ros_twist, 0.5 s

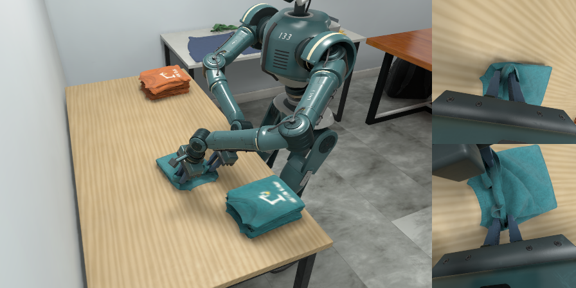R 424 109 824, 40 -33 -85, -3 -94 35, 18. L 547 123 823, 25 -34 -91, 3 -93 36, 18. Base. Camera 822 1023 1619, -34 -75 -57, -91 42 0

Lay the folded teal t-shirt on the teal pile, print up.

right_twist: {linear: {x: -0.009, y: 0.054, z: 0.058}, angular: {x: 0.31, y: 0.02, z: 0.11}}
right_gripper: {position: 0.018}
left_twist: {linear: {x: -0.006, y: 0.054, z: 0.058}, angular: {x: 0.31, y: 0.06, z: 0.07}}
left_gripper: {position: 0.018}
cmd_vel: {linear: {x: 0.000, y: 0.000}, angular: {z: 0.000}}
